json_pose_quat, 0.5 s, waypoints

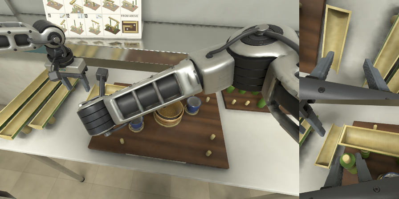R 389 191 127, 66 30 -69, 41 -91 0, 25. L 458 332 104, 0 0 -100, -3 100 0, 61. Base. Head 8 52. Camera 115 10 513, 62 8 -78, 14 -99 0
{"right": {"position": [0.389, 0.191, 0.127], "rotation": [0.084, -0.899, -0.195, -0.384], "gripper": 0.025}, "left": {"position": [0.458, 0.332, 0.104], "rotation": [0.001, 0.017, -1.000, -0.001], "gripper": 0.061}, "base": [0.000, 0.000, 0.000], "head": [0.136, 0.899]}

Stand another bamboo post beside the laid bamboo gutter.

{"right": {"position": [0.389, 0.190, 0.117], "gripper": 0.021}, "head": [0.134, 0.898]}
